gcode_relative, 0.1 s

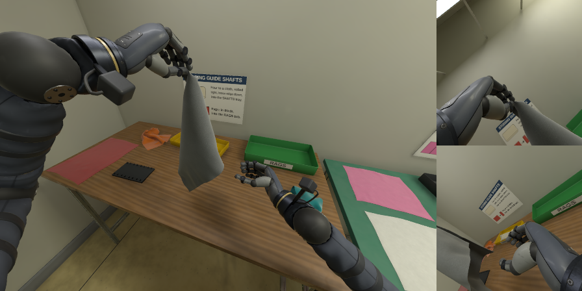R 489 -78 1049, 42 90 -9, 91 -42 0, 40, tips 15 19 124, 21 75 125, 4 74 125, -12 75 122, -28 77 109. L 507 78 1343, 75 -39 -54, -38 40 -83, 0, tips 15 -47 121, 21 -59 126, 3 -53 124, -13 -50 122, -28 -52 110. Base. Head 0 34. Camera 139 0 1387, 83 0 -56, 0 -100 0

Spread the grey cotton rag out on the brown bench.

G4 P0
